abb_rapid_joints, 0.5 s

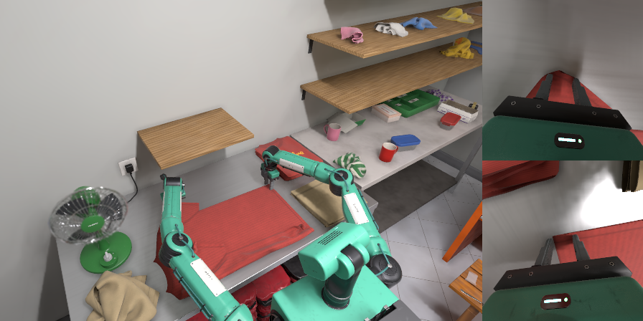R joints 103 23 -111 51 -71 86 -65, 783 -256 864, -1 0 -100, -100 1 1, 40. L joints 102 17 -115 40 -74 63 -159, 889 248 867, 38 0 -92, -1 -100 0, 41. Torso joints 459. Base. Camera -213 467 1974, 69 -38 -61, -48 -88 1
T_ROB_R: MoveAbsJ [103.2,23.5,-111.2,51.1,-70.7,85.8,-65.0], vmax, fine, tool0;
T_ROB_R: g_MoveTo 40.3;
T_ROB_L: MoveAbsJ [101.6,17.5,-115.4,40.4,-74.3,63.4,-159.0], vmax, fine, tool0;
T_ROB_L: g_MoveTo 41.1;
Set_torso [459.4];
Set_base [0.0,0.0,0.0];

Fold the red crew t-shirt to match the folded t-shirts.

T_ROB_R: MoveAbsJ [103.1,23.9,-111.4,52.1,-70.9,85.4,-64.5], vmax, fine, tool0;
T_ROB_R: g_MoveTo 27.9;
T_ROB_L: MoveAbsJ [101.2,17.1,-115.3,39.6,-74.2,63.6,-159.5], vmax, fine, tool0;
T_ROB_L: g_MoveTo 28.1;
Set_base [0.2,0.0,0.0];
